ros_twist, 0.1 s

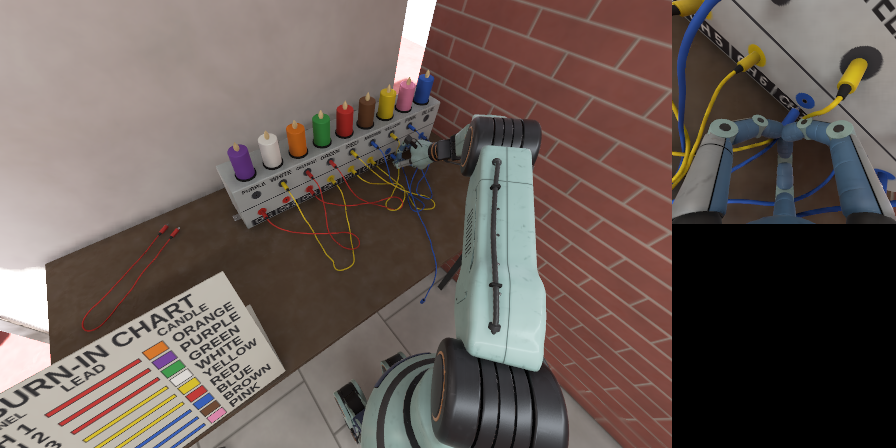R 618 -382 50, 73 28 -62, 38 -93 2, 0, tips 0 -9 134, 4 3 131, -8 6 134. Base. Head -28 54. Camera 38 176 710, 52 -28 -81, -47 -88 0

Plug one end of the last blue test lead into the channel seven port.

twist: {linear: {x: 0.000, y: 0.000, z: 0.000}, angular: {x: 0.00, y: 0.00, z: 0.00}}
gripper: {position: 0.003}
thumb: {thumb_x: 0.000, thumb_y: 0.000, thumb_z: 0.000}
index: {index_x: 0.000, index_y: 0.000, index_z: 0.000}
middle: {middle_x: 0.000, middle_y: 0.000, middle_z: 0.000}
cmd_vel: {linear: {x: 0.000, y: 0.000}, angular: {z: 0.00}}
head: {pan: 0.00, tilt: 0.00}
